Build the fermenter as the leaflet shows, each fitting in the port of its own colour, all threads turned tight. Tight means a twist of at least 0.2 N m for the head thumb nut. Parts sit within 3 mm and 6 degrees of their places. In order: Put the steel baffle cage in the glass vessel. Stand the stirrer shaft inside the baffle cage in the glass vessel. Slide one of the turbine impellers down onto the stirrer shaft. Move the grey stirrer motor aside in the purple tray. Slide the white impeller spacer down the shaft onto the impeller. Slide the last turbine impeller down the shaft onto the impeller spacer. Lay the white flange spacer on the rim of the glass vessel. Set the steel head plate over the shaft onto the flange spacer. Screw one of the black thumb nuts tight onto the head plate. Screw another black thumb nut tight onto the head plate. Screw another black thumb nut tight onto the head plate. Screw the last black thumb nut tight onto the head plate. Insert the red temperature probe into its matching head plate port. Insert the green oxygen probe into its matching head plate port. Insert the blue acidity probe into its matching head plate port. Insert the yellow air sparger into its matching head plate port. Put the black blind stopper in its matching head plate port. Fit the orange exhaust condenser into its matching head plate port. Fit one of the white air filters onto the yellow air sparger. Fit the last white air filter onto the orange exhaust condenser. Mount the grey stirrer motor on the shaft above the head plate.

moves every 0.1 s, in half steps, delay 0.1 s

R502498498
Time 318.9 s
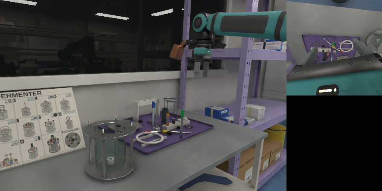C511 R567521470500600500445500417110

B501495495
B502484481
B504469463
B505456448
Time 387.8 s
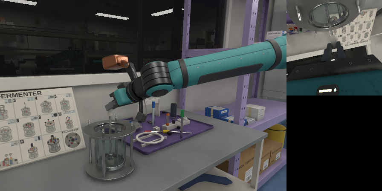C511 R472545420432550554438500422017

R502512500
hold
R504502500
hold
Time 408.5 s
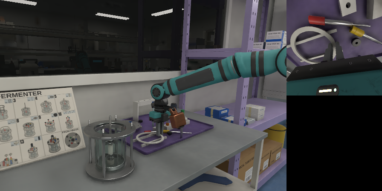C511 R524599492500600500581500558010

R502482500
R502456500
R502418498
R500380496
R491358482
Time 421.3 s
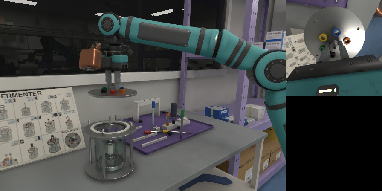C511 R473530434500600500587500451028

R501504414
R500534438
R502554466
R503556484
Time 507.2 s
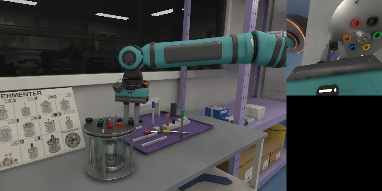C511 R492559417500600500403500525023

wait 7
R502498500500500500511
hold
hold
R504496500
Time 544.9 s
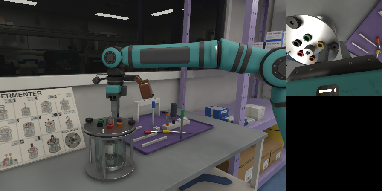C511 R475559439500600500506500600034

R502498500500404502500
R502498500500376502500
R504496500502364502500
R502496500502358500500
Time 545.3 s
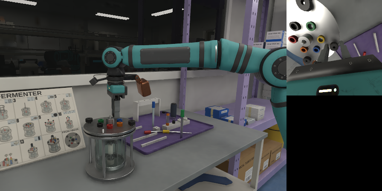C511 R475559439500600499455500589034

R502496500502358500500
R502496500500358500500
R504496500500358500500
R504496500500358502500
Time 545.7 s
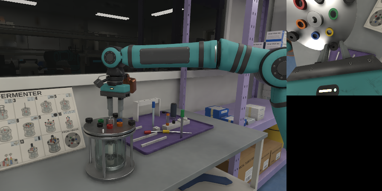C511 R474559439500600500405500530034

R504498500500358502500
R502498500500358502500
R502498500500358502500
R502496500500358502500
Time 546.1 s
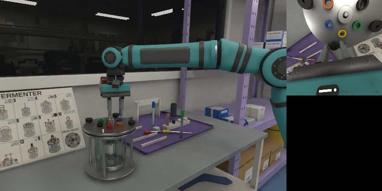C511 R475559439500600500412500452034

R504496500500358500500
R504496500500358500500
R502496500500358500500
R502496500500358502500
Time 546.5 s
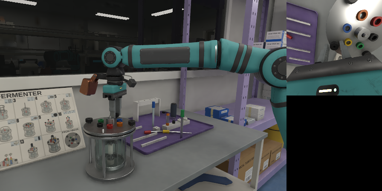C511 R475559439500600500474500404034

R502496500500358502500
R504498500500358500500
R504498500500358500500
R502498500500358500500
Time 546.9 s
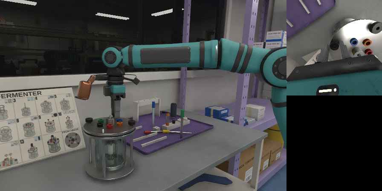C511 R475559439500600501551501414034

R502496500500358500500
R502496500500362500500
R504496500500392498500
R504496500500428498466
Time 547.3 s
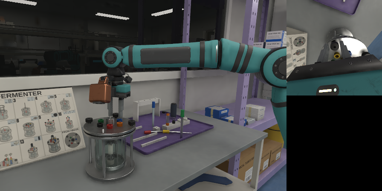C511 R474559439499600500597501476034

R502498500500470500500
R502498500500504500500
R502498500500550500500
R502498500500594500500
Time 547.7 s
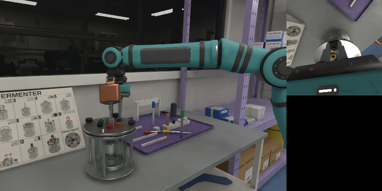C511 R475559439500600500600500493023

R502498500500624500500
R500498500500640500500
R500498500500644502500
R500498500500646502500
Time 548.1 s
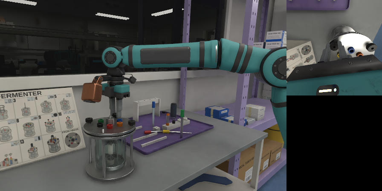C511 R475559439500600500574500433023

R500498500500646502500
R500498500500646502500
R500498500500646502500
R500498500500646502500
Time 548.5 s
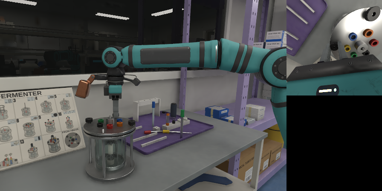C511 R475559439500600500502500400023

R500498500500646502500
R500498500500646502500
R500498500500646502500
R500498502500646500500
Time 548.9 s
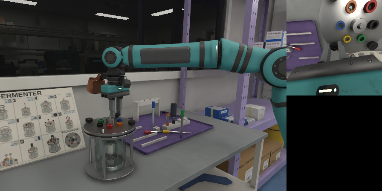C511 R475559439500600500429500430023

R500498502500632500500
R500498502500592500500
hold
hold
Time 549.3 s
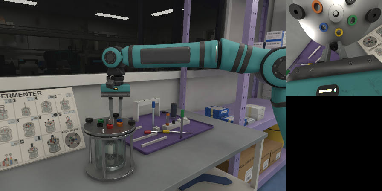C511 R475559439500600500401500488023

hold
hold
R502498502500528502500
R502498500500556502500
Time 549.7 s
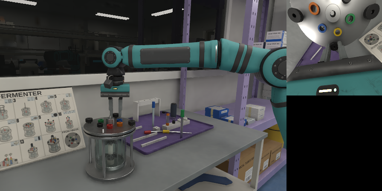C511 R475559439500600500400500493023

R502498500500576500500
R502498500500580500500
R502498500500560500500
hold
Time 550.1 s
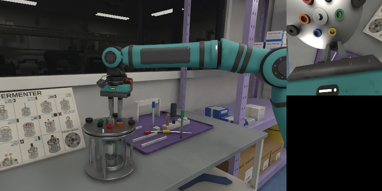C511 R475559439500600500405500530023

hold
hold
hold
hold
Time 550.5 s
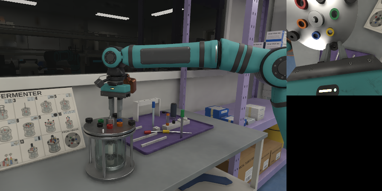C511 R475559439500600500408500538023

R502498500502504500511
hold
hold
hold
R504492500
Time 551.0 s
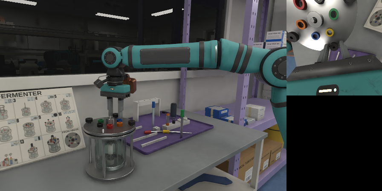C511 R474559439500600500408500540034

R504488500
R502482500
R502480500
R502482500
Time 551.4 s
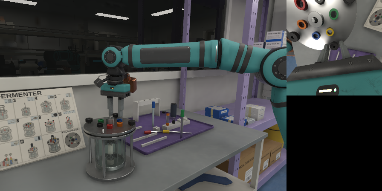C511 R475558439500600500408500540034

hold
R504492500
hold
hold
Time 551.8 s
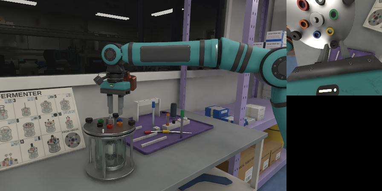C511 R475556439500600500408500540034

hold
R511484521
R521472547500502502500
R537468588498506502500
R551476621498510500500
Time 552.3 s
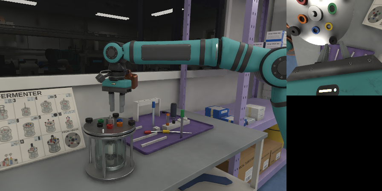C511 R476554443500600500409500540034

R563486645500518500500
R567496656500524500500
R567502658502530500500
R567506660500532500503
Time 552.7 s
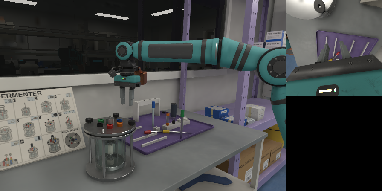C511 R485552466500600499413500549034

R567508660502532500500
R567508660502532500500
R569508660502534500500
R567510660500534498500
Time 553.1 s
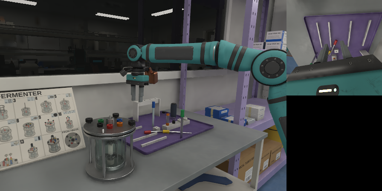C511 R496554492499600500423500564037

R569510660500534498500
R567510660500534500500
R567510660502534500500
R567508660502534500503
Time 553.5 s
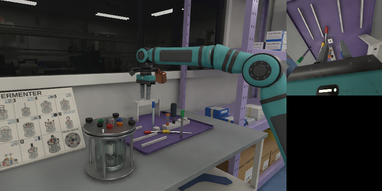C511 R506556518500600499437501578037

R567510660502532500500
R567512660502532500500
R567512660500534500500
R567510660500534500500
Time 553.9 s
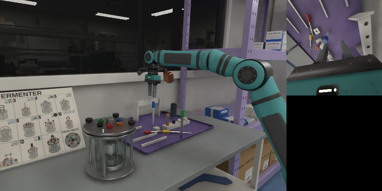C511 R516557544499600499452500588040

R567510660500534500500
R567512658502534498503
R565516658502532498500
R565524656502532500500
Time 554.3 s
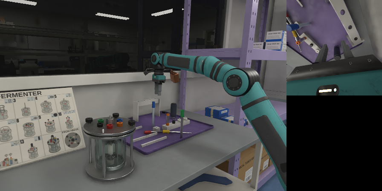C511 R527559571499600499470501595043

R563536655500528500500
R563550647500524500500
R551580623500516500500
R540604596500510500500
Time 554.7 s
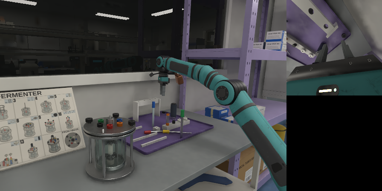C511 R537566596499600499485501599043

R525614557
R512610525
R504588506
R502564498
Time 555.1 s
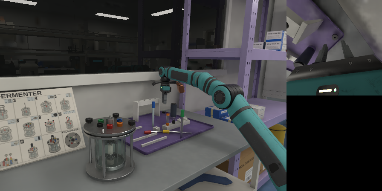C511 R541584605499600499488501599043

R500536498
hold
hold
hold
